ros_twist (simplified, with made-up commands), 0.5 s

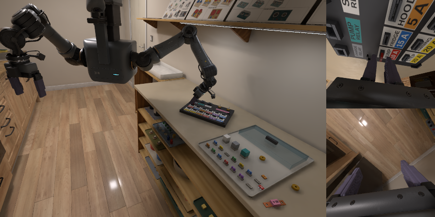R 566 -113 280, 0 0 -100, 0 100 0, 94. L 12 596 54, -20 -42 -89, 90 -43 0, 22. Base. Camera 1123 503 572, -88 -9 -47, -13 99 5

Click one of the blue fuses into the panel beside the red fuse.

right_twist: {linear: {x: 0.000, y: 0.000, z: 0.000}, angular: {x: 0.00, y: 0.00, z: 0.00}}
right_gripper: {position: 0.094}
left_twist: {linear: {x: 0.082, y: 0.025, z: 0.055}, angular: {x: 0.07, y: -0.04, z: -0.08}}
left_gripper: {position: 0.022}
cmd_vel: {linear: {x: 0.000, y: 0.000}, angular: {z: 0.000}}
